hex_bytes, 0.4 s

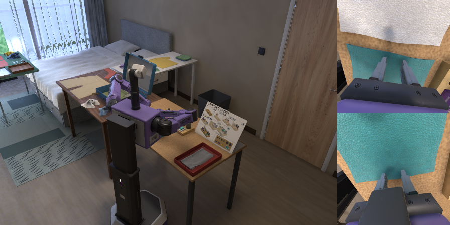R -73 1354 1915, 1 100 0, 79 0 61, 40. L -198 1354 2082, 0 100 0, 80 0 60, 40. Base. Camera 2207, 0 51 86, 100 -1 0

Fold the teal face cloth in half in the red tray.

80580485C80080080091E7FB7FD84D800800800921800800800
